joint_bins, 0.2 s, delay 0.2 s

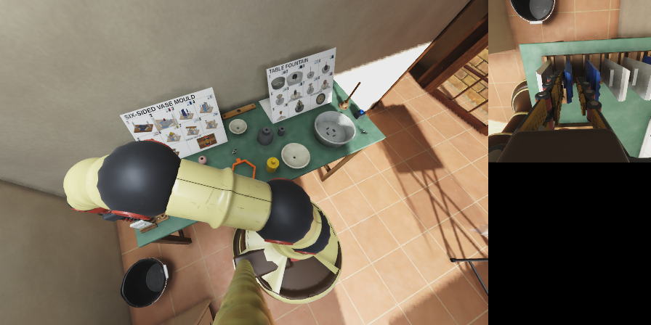R joints -67 28 28 80 0 43 -32, 275 587 103, 0 1 -100, 99 15 0, 23. Torso joints 255. Camera 32 184 903, 40 -11 -91, -26 -97 1

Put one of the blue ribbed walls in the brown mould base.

128 128 128 128 128 128 128 0 128
